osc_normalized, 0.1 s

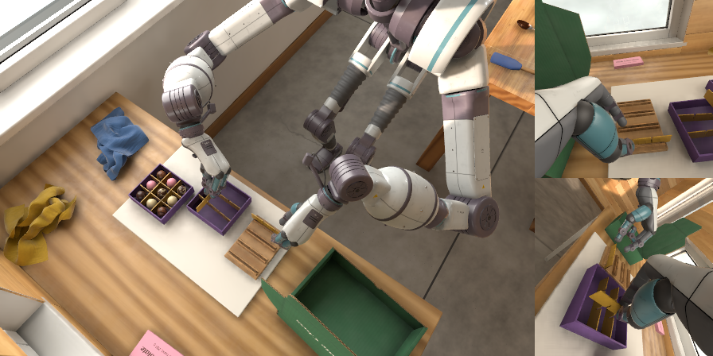R 765 -76 82, 43 13 -89, 6 98 17, 0, tips 21 51 153, 25 68 155, 9 56 78. L 724 144 85, 11 -42 -90, -96 -26 0, 14, tips 21 -34 154, 23 -82 155, 9 -54 93. Base. Camera 1008 335 1038, -35 -29 -89, -65 76 0

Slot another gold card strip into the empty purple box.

[0.001, 0.002, -0.017, 0.000, 0.000, 0.000, 1.00, 0.000, 0.000, 0.000, 0.000, 0.000, 0.000, 0.000, 0.000, 0.000, 0.000, 0.000, 0.000, 0.000, 0.000, 0.000, 0.72, 0.000, 0.000, 0.000, 0.000, 0.000, 0.000, 0.000, 0.000, 0.000, 0.000, 0.000, 0.000]
